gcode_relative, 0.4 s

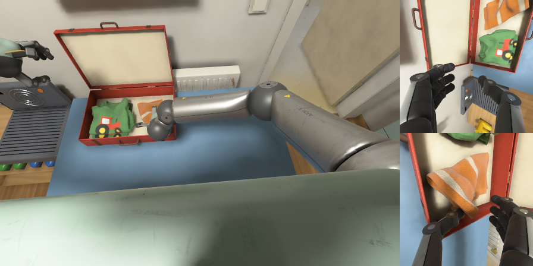R 536 132 99, 61 10 -79, 79 4 61, 49, tips 0 -13 145, 23 54 147, 0 54 147, -23 53 147. L 573 441 401, 56 -9 -82, -82 4 -57, 45, tips 0 32 145, 23 -31 147, 0 -31 147, -23 -30 147. Base. Head -5 64. Camera 117 -2 804, 44 -4 -90, -8 -100 0

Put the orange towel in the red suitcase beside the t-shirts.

T1 G91 G1 X-26.7 Y-30.4 Z26.7 A-0.4 B3.9 C-1.2 S49.8
T2 G91 G1 X0.0 Y0.0 Z0.0 A0.0 B0.0 C0.0 S45.0
